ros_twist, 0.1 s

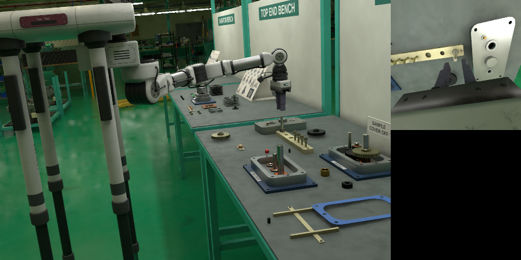R 834 212 953, 0 0 -100, -8 100 0, 28. Base. Camera 219 -1480 1309, 13 96 -23, 98 -15 -9

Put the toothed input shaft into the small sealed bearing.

twist: {linear: {x: 0.008, y: -0.002, z: -0.100}, angular: {x: 0.00, y: 0.00, z: 0.00}}
gripper: {position: 0.028}
cmd_vel: {linear: {x: 0.000, y: 0.000}, angular: {z: 0.00}}
